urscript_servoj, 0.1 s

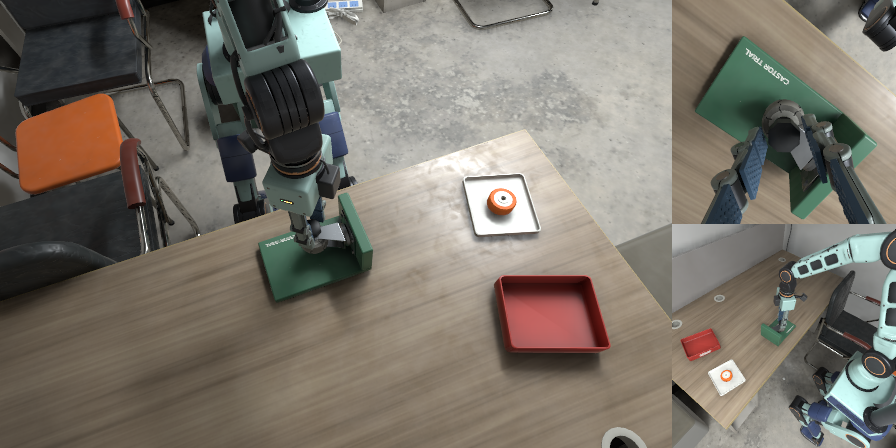R joints 14 22 19 110 -9 50 -48, 478 14 101, 0 0 -100, -84 54 0, 40. Torso joints 235. Base. Camera 798 1 693, -47 8 -88, 25 97 -5
servoj([0.2385, 0.3806, 0.3229, 1.9173, -0.1549, 0.8678, -0.8392])
rq_move(181)
set_torso([0.235])
set_base([0.000, 0.000, 0.0000])

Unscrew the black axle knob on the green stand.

servoj([0.1510, 0.3712, 0.2171, 1.9177, -0.1025, 0.8631, -0.3867])
